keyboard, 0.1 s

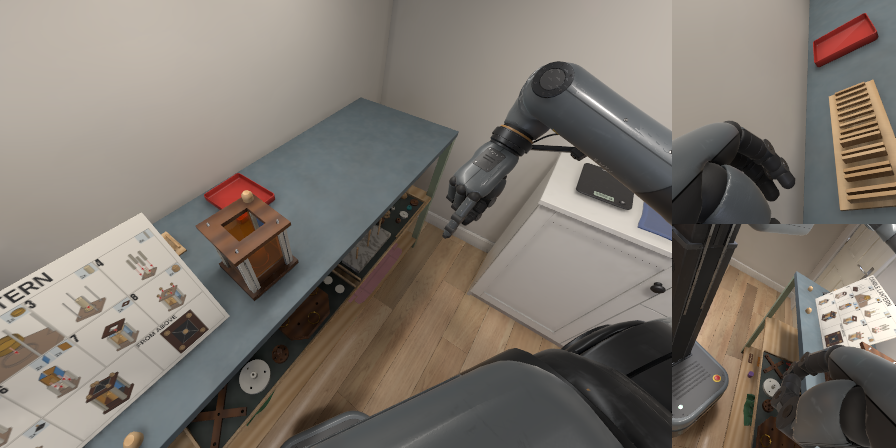R 257 393 359, 3 100 -1, -86 3 -51, 0, tips 35 77 94, 30 110 121, 6 40 65, -13 37 60. L -702 464 256, 0 100 0, -19 0 -98, 40, tips 17 -18 124, 26 -75 125, 6 -75 125, -13 -41 67. Base. Camera 641, 0 76 65, 100 0 0

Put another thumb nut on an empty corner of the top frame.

L> a19 f7 s18 q5
